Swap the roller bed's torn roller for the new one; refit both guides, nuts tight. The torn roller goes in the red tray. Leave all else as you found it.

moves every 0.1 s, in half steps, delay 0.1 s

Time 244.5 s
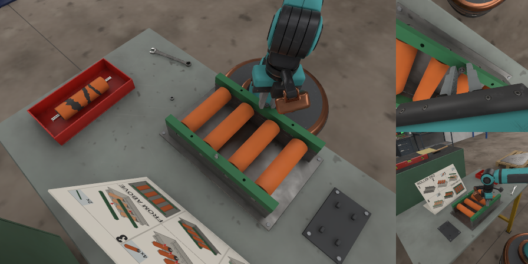C560 R546640352499600500599501514020

R501498502500360500500
R501498502500360500500
R501498502502360499500
R501498502502358499500
R501498502502358499500
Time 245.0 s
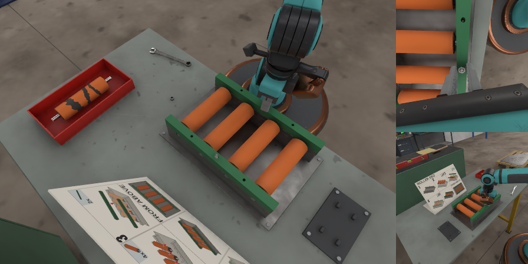C560 R546640352500600500539500592020

R501498502500360500500
R501498502500388500500
R503498501500432500500
hold
hold
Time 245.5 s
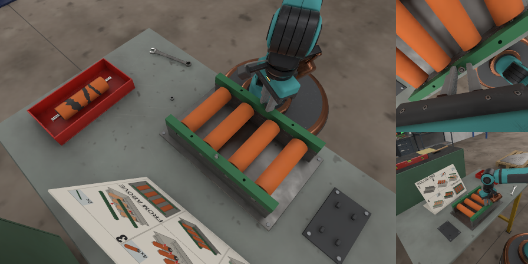C560 R546640352500600500460500592020

hold
R501498502500508500480
R501498502500548500500
R501498502500592500500
R501498502500626500500
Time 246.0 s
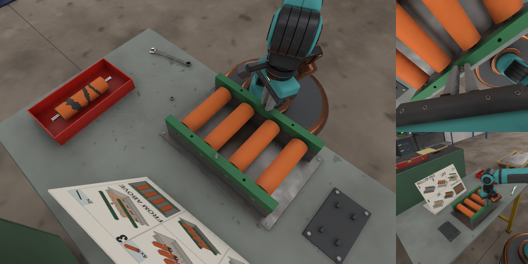C560 R546640352500600500472500596012

R501498502500638500500
R501498502500640500500
R501498502498640501500
R501498502498640501500
R501498502498642501500
